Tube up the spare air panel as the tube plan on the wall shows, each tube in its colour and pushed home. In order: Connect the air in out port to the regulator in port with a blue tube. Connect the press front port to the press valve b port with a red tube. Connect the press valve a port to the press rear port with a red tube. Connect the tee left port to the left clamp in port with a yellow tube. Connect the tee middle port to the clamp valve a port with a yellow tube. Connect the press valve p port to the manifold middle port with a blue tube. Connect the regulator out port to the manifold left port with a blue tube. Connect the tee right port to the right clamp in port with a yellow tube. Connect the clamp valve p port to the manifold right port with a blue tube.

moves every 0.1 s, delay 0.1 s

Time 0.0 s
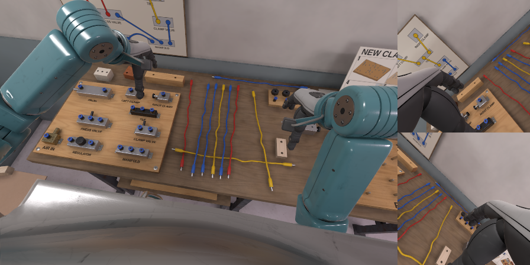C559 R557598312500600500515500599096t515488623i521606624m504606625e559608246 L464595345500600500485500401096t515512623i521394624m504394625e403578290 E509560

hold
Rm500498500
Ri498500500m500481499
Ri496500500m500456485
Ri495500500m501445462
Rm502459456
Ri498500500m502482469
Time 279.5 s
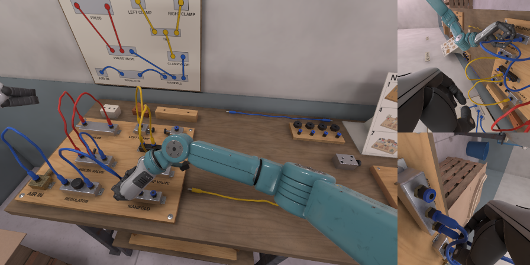C545 R444622316425554538463513408000t518538607i519552608m507545562e553588295 L407563333504565576400500506000t518464606i518443608m506456574e373563240 E493546

R499498500e501497502
R500498500e501496502
Re501498501
R500499500
Rt503522485i505480484
Rt502518488i504483487m500501498
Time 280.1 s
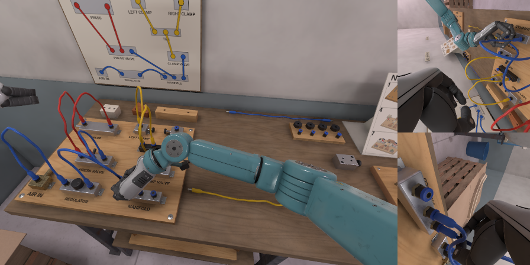C545 R445621316425554538463513408000t518538607i519552609m507545562e554587296 L407563333504565576400500506000t518464606i518443608m506456574e373563239 E493546

Rt501514491i503486490
Rt501512492i503488492m500500499
Rt500504496i501498496m500499505
Rt499495498i499508498m500499507
Rt499491500i499512499m500499508
Rt499490502i499512500
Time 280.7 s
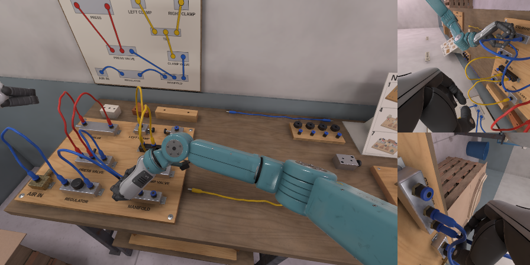C545 R444620316425554538463513408003t517534606i518559607m507544568e554587296 L407563333504565576400500506000t518464606i518443608m506456574e373563239 E493546

Rt500493501i499506501
R500502501t500495500m500499505
hold
R503500499t501499500i500499500
R508497497
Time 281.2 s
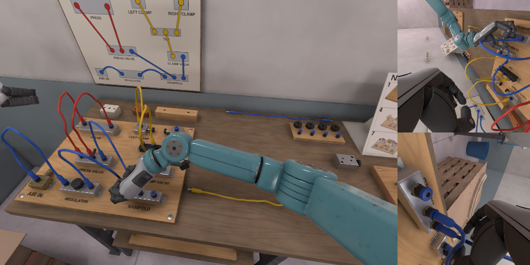C545 R445620316425554538463513408013t517527606i517565608m507543574e554587296 L407563333504565576400500506000t518464606i518443608m506456574e373563239 E493546

R518493497t501501500
R530488498
R541482501t502502500
R549476506499501500500
R552472513499504500500t502502500
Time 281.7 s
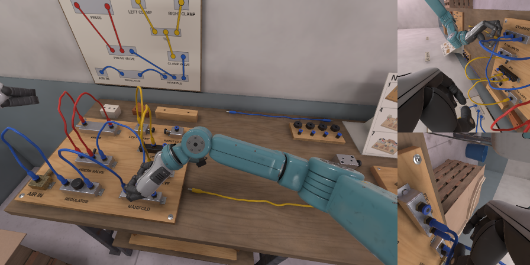C545 R459614316425554538463513408011t518528607i518565608m507543574e566587297 L407563333504565576400500506000t518464606i518443608m506456574e373563239 E493546

R551470516498507500500t500501500
R549470518498509500500e545483497
R549470518497511501500e544481494
R549470518497512501500
R548470517497513500500
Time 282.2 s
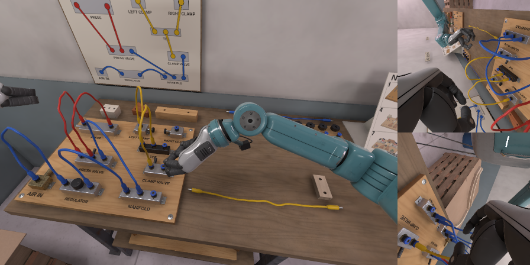C545 R485599325431555547449509415010t518529607i518565608m507543574e590579296 L407563333504565576400500506000t518464606i518443608m506456574e373563239 E493546

R548472517497513500500
R549473519497513500500
R551475519497513500500
R551477519497513500500
R551479519497513500500
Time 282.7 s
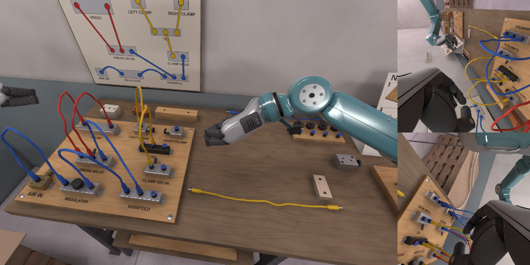C545 R512584335444558559430505429010t518529607i518565608m507543574e610569288 L407563333504565576400500506000t518464606i518443608m506456574e373563239 E493546

R551479520498513500500e527478479
R552479520498513500500e524477480
R552478520497513500500e521479480
R551479519497513500500
R551479520497514500500
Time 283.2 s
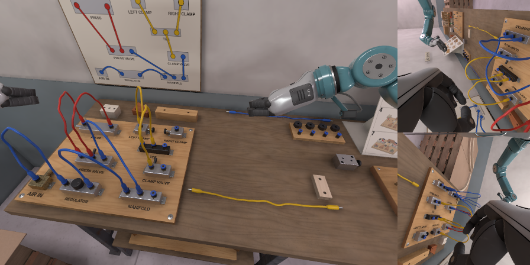C545 R542572347461561568414502449010t518529607i518564608m507543574e625556276 L407563333504565576400500506000t518464606i518443608m506456574e373563239 E493546

R549481518497513500500
R544482516498511500500
R534486513498509500500
R523491509499506500500
R512495506500504500500
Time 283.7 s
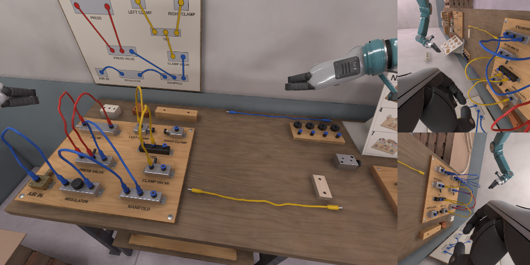C545 R563564355473564572406500465010t518529607i518564608m507543574e628551272 L407563333504565576400500506000t518464606i518443608m506456574e373563239 E493546

R505498502
hold
hold
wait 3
R499501500
hold
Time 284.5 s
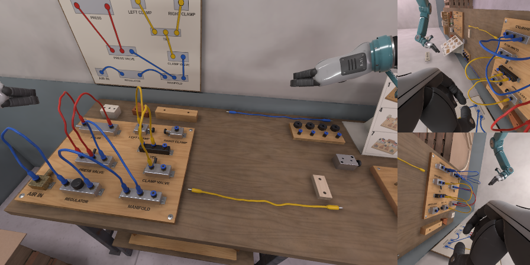C545 R564564356474564572406500467010t518529607i518564608m507543574e629551271 L407563333504565576400500506000t518464606i518443608m506456574e373563239 E493546

hold
hold
B497501497
B487504488
B472509476
R500498496500500500500 B459513465
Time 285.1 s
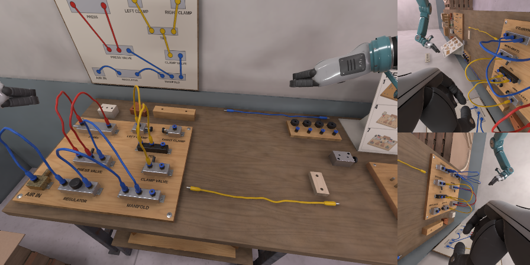C545 R564564356474564572406500467010t518529607i518564608m507543574e628551273 L407564333504565576400500506000t518464606i518443608m506456574e373563238 E493546

B450516457
B446518452
B446518451
B450516455
B458513463
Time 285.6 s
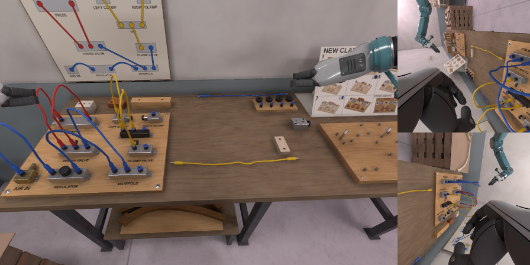C545 R564564356474564572406500467010t518529607i518564608m507543574e628551277 L407563333504565576400500506000t518464606i518443608m506456574e373563240 E493546

B470510473
B484505485
hold
hold
hold
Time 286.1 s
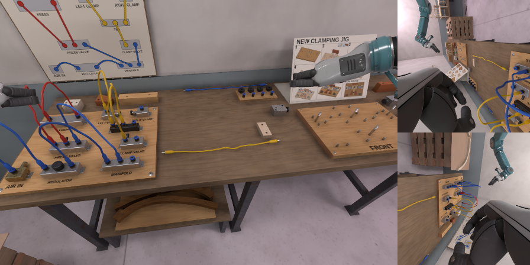C545 R564564356474564572406500467010t518529607i518564608m507543574e629551271 L407563333504565576400500505000t518464606i518443608m506456574e373563239 E493546

hold
hold
hold
hold
R496502500497502501500
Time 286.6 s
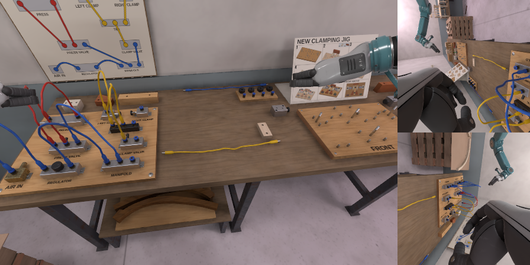C545 R564564356474564572406500467010t518529607i518564608m507543574e629551271 L407563333504565576400500506000t518464606i518443608m506456574e373563239 E493546

R492505501494505502500
R485511502490510503500
R479516503485514505500
R472520504480518506500
R469522505478521507500
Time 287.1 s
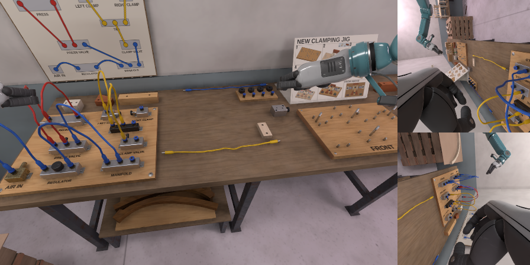C545 R557570356482575563402490483010t518529607i518564608m507543574e627552275 L407563333504565576400500505000t518464606i518443608m506456574e373563239 E493546

R467524505477523508500
R467525505477523508500
R466526505478523508500
R466527505479524508500
R466528506480524509500
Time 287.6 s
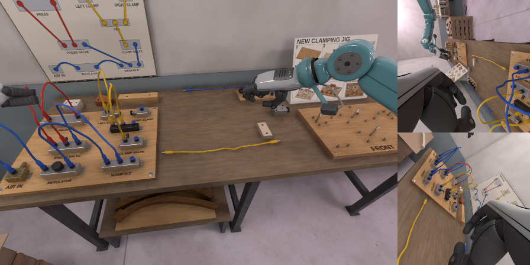C545 R538585358491595530408480535010t518529607i518564608m507543574e615559288 L407563333504565576400500505000t518464606i518443608m506456574e373563239 E493546

R466528506481524509500
R465530505482525509500
R463531505483526509500
R461533505484526510500
R460534505485526511500
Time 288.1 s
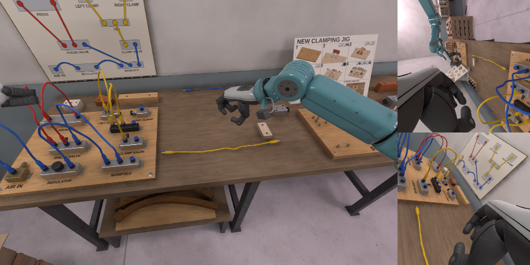C545 R521599359484599505433485573010t518529607i518564608m507543574e603567295 L407563333504565576400500505000t518464606i518443608m506456574e373563239 E493546

R459536504486526512500
R458538504487526513500t499500500i500501500e464527503
R458539504489525514500
R459540504491523514500
R461541503493519512500
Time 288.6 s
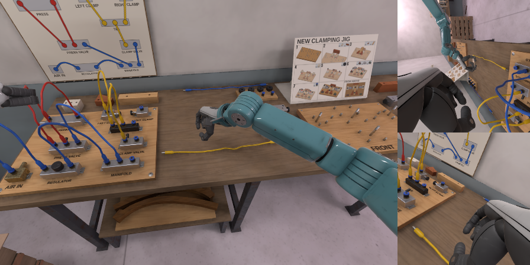C545 R498618361462592494474496597010t517529607i518565608m507543574e584580297 L407563333504565576400500505000t518464606i518443608m506456574e373563239 E493546

R464542502495514509500
R469540502498509506500
R474536502
R482526502500502501500
R489516502
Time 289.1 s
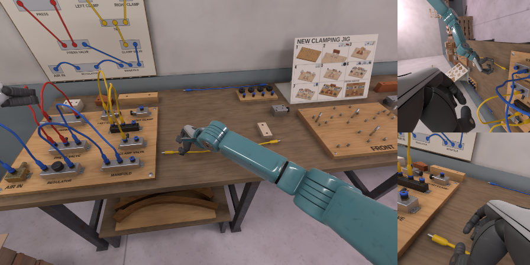C545 R481638362451587496492500600010t517529607i518565608m507543574e565591293 L407563333504565576400500505000t518464606i518443608m506456574e373563239 E493546

R495508501
hold
hold
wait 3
R501500501
hold
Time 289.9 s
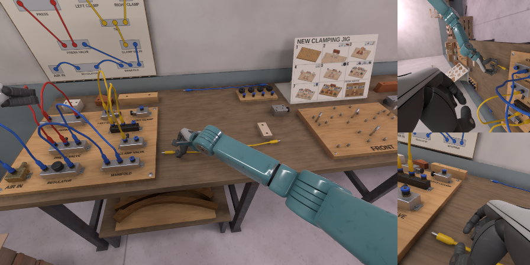C545 R479641362450587496493500600010t517529607i518565608m507543574e561592292 L407563333504565576400500506000t518464606i518443608m506456574e373563239 E493546

hold
hold
R498503500500499501500
R496507500t500501500i500499500
R495513500500499501500t500503499i500497499m500500499
R495515499501499501500t500502500i500498500m499500500
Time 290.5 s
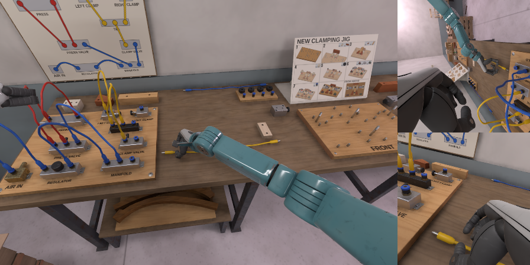C545 R478643362450586496492500600010t517529607i518565608m507543574e560592292 L407563333504565576400500506000t518464606i518443608m506456574e373563239 E493546

R496514499500499501500t501503499i501497499m500500499
R498509500t500501500i500498500m500500501
R499504500t500503500i500495500
R500502500
Rt500503500i501496500
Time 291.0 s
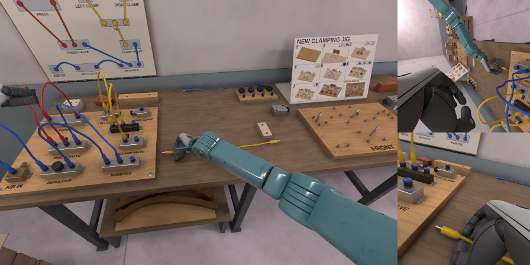C545 R477648362449586495491500600003t518533606i518559608m506543574e557593292 L407563333504565576400500506000t518464606i518443608m506456574e373563239 E493546

Ri501495500
Rt500502500
Rt499502500i500496500
Rt499503500i500496500
Ri500495500
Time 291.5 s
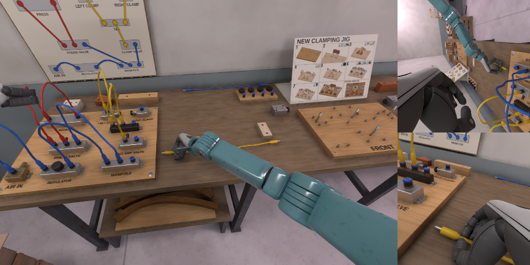C545 R477648362449586495491500600000t518536606i519555608m506543574e557593292 L407563333504565576400500506000t518464606i518443608m506456574e373563239 E493546

Rt500504500
Ri501495499
Rt501509495i502491494m500501498
Rt502518489i504483488m500500497
Rt503525482i505478481m500500497
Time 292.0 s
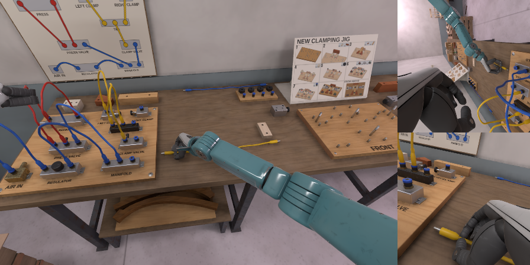C545 R477647362449586495491500600000t518537607i519553608m507544573e557593292 L407563333504565576400500506000t518464606i518443608m506456574e373563239 E493546

Rt503524483i505478482m500500497
R500501500i505479483m500500497
R501498500m500500497
R501491500501500499500m500500497
R502484501502499499500t503522485i505480485m500500497e509495505
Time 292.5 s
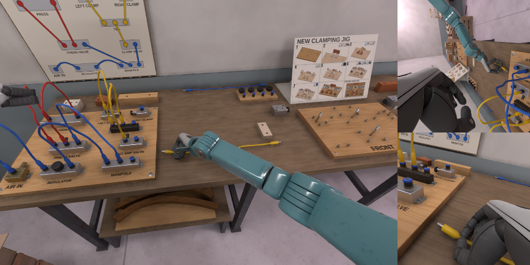C545 R477647362449586495491500600000t518538606i519552608m507543569e557593291 L407563333504565576400500506000t518464606i518443608m506456574e373563239 E493546

R503475502503496496500t502518488i504483488m500500497
R504468502504493493500t501515491i503486491m500500497
R504461502507489489500t501512493i503489493m500500497 L503501500
R505457503509486486500m500500497 L507502500t500501500i500499500
R505454504511482482500m500501498 L514505500501501500500
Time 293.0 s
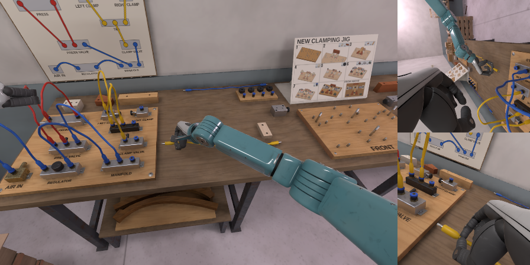C545 R480629363463593499476491597000t518538607i519552608m507544563e563585298 L408564333504565576400500506000t518464606i518442608m506456574e373563239 E493546

R506453504513480480500t501514491i503487491 L522508500502502500500t500502500i500498500
R508454504514478479500t502517489i504485489m500501500 L532512500502502499500
R510455504513478478500t501513492i503488492m500501500e507463519 L541514500503502499500t500502500i499497500
R513457506513478478500t501512493i503489493e507461517 L549517500503503499500t500502500
R515458508513477478500t501513492i503488492 L554519500503504499500t500502500i499498500
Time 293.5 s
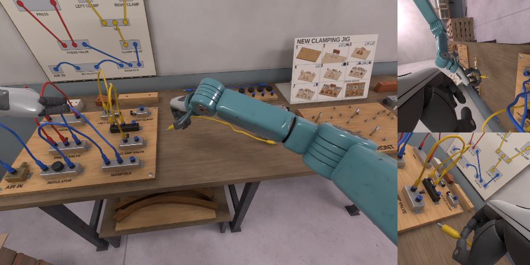C545 R485608366494599514441486579000t518538607i519552608m507545562e566572306 L423569334507562579400500509003t518466606i518440608m506456574e375567240 E493546

R518459509513477478500 L557520500504504499500t500503500i500498500
R520460508512476478500t501512493i503489493 L558520500504504500500i500497500
R521461509512476478500 L557520500504504500500t500503501i500497500
R521461509513476478500 L555521501504504499500
R521462509513476478500 L551525504504503499500t500503500i500498500
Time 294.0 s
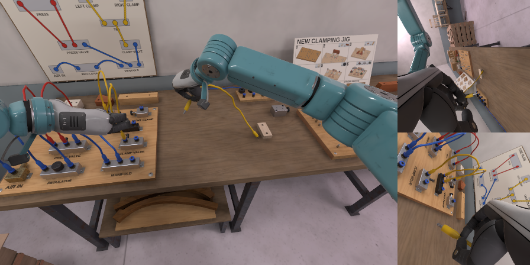C545 R496587372520589540411500545000t518538607i519552608m507545562e571554311 L453579335513556582401500515009t518470607i518436608m506456574e384578249 E493546

R522462509513476478500 L549529506503503499500i500498500
R522462509512476478500 L546533509503504499500t500502500
R522463509512475478500 L543536511504504499500t499502500i499498500
R522463509512475478500 L538536512504503499500
R522463508512475478500 L533534512503503500500t500501500
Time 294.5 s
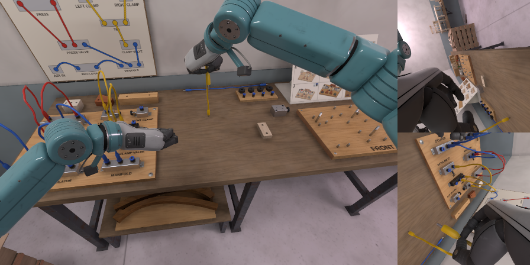C545 R507566378526566570405531506000t518538607i519552608m507545562e577540311 L478595339519550584402501522013t517473606i517433608m506456574e399590256 E493546

R522463508512476479500e513477495 L527529511502503500500
R522464509512476479500e513478494 L521524509502502500500
R521466509512477480500t501513492i503488492 L514517506
R519469508511478481500 L508510503501501500500
R516474506509482484500t501514491i503487491 L504504501
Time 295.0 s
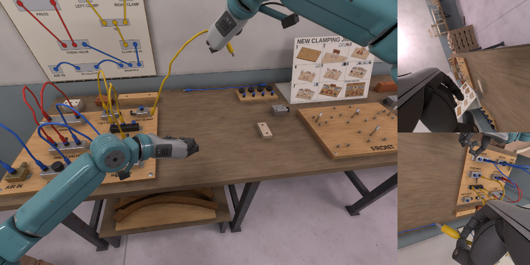C545 R518546383511541591427565480000t518538607i519552608m507545562e584529309 L489608344522547585403500525014t517473606i517433608m506456574e410596259 E493546

R513479505507486488500t501517490i503484489
R509485504504490492500t501516490i503485489
R506491503503494495500t501517490
R502496501502497497500t501513492i503488492
Rt501512493i502488493
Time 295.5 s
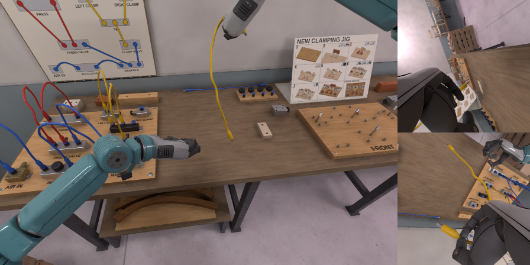C545 R523538385498531595444578474000t519538607i519552608m507545562e587525307 L490608344523547585403500526014t517473606i517433608m506456574e410596259 E493546

R500500500
hold
hold
hold
hold
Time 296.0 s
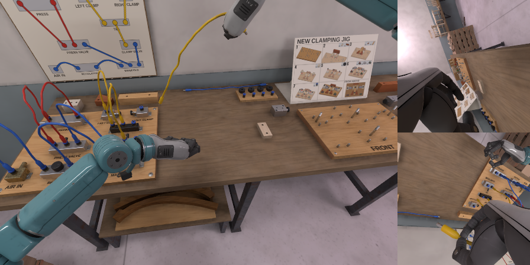C545 R523537385498530595444579474000t519538607i519552608m507545562e587525307 L490608344523547585403500526014t517473606i517433608m506456574e410596259 E493546

hold
hold
hold
hold
hold
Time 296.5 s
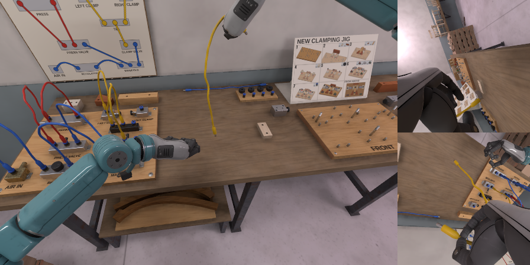C545 R523537385498530595444579474000t519538607i519552608m507545562e587525307 L490608344523547585403500526014t517473606i517433608m506456574e410596259 E493546

hold
hold
hold
hold
hold
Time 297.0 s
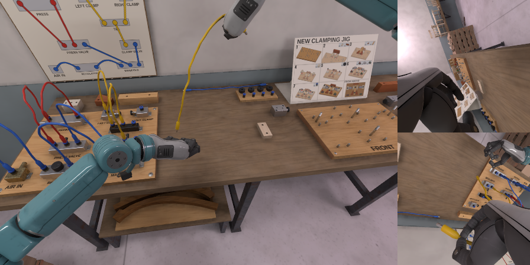C545 R523537385498530595444579474000t519538607i519552608m507545562e587525307 L490608344523547585403500526014t517473606i517433608m506456574e410596259 E493546

hold
hold
hold
hold
hold
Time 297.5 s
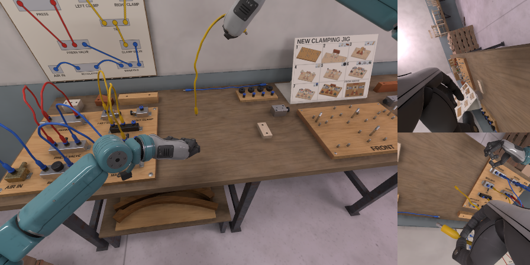C545 R523537385498530595444579474000t519538607i519552608m507545562e587525307 L490608344523547585403500526014t517473606i517433608m506456574e410596259 E493546

hold
hold
hold
hold
hold
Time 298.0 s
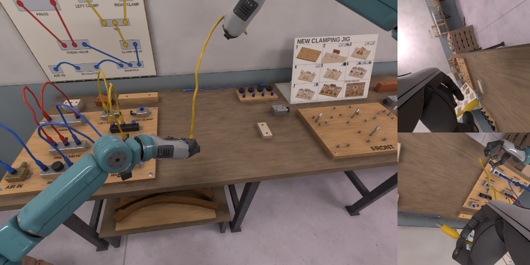C545 R523537385498530595444579474000t519538607i519552608m507545562e587525307 L490608344523547585403500526014t517473606i517433608m506456574e410596259 E493546

hold
hold
hold
hold
hold
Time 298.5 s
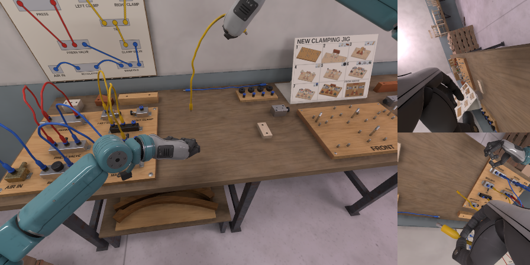C545 R523537385498530595444579474000t519538607i519552608m507545562e587525307 L490608344523547585403500526014t517473606i517433608m506456574e410596259 E493546

hold
hold
hold
hold
hold
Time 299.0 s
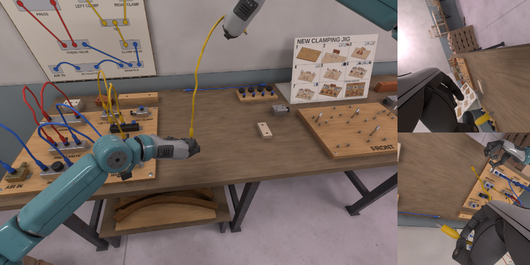C545 R523537385498530595444579474000t519538607i519552608m507545562e587525307 L490608344523547585403500526014t517473606i517433608m506456574e410596259 E493546

hold
hold
hold
hold
hold
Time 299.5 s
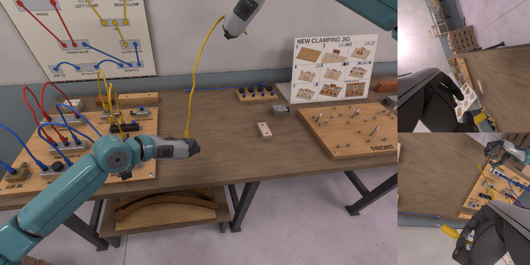C545 R523537385498530595444579474000t519538607i519552608m507545562e587525307 L490608344523547585403500526014t517473606i517433608m506456574e410596259 E493546

hold
hold
hold
hold
hold
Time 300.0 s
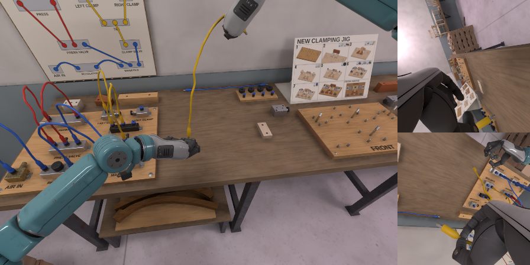C545 R523537385498530595444579474000t519538607i519552608m507545562e587525307 L490608344523547585403500526014t517473606i517433608m506456574e410596259 E493546

hold
hold
hold
hold
hold
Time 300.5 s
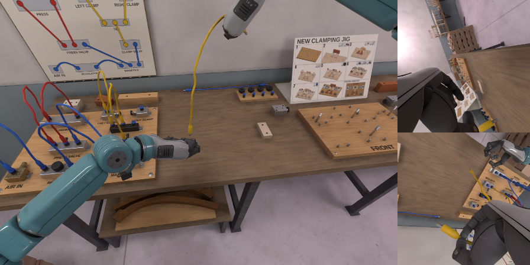C545 R523537385498530595444579474000t519538607i519552608m507545562e587525307 L490608344523547585403500526014t517473606i517433608m506456574e410596259 E493546

hold
hold
hold
hold
hold
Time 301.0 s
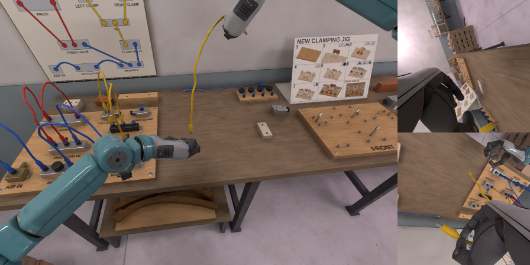C545 R523537385498530595444579474000t519538607i519552608m507545562e587525307 L490608344523547585403500526014t517473606i517433608m506456574e410596259 E493546

hold
hold
hold
hold
hold
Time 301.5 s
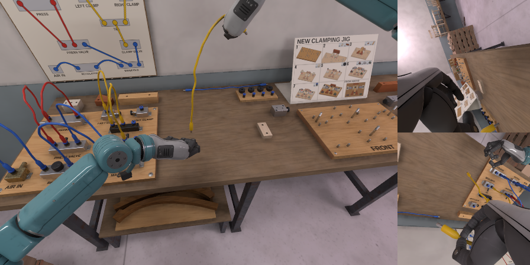C545 R523537385498530595444579474000t519538607i519552608m507545562e587525307 L490608344523547585403500526014t517473606i517433608m506456574e410596259 E493546

hold
hold
hold
hold
hold
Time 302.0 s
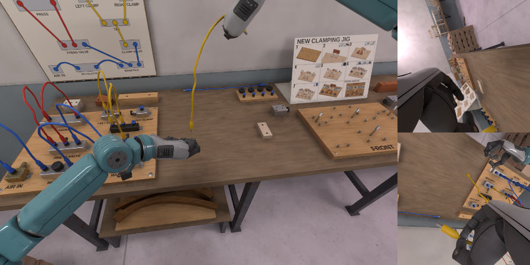C545 R523537385498530595444579474000t519538607i519552608m507545562e587525307 L490608344523547585403500526014t517473606i517433608m506456574e410596259 E493546

hold
hold
hold
L501500506
L501499513498500501500
